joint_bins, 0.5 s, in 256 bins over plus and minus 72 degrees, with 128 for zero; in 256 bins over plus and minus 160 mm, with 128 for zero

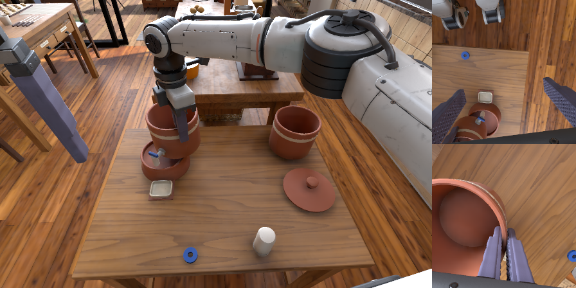R joints 96 3 -105 51 104 -83 -58, 575 -39 177, -2 -2 -100, -97 -25 2, 8. L joints 130 43 -98 111 124 -98 68, 361 169 392, 0 0 -100, 0 100 0, 128. Torso joints 361. Base. Head -15 47. Camera 148 -21 590, 66 -18 -73, -26 -97 0

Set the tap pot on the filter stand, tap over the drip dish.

129 121 127 119 131 128 81 0 130 127 129 125 130 125 127 255 117 128 128 128 128 128
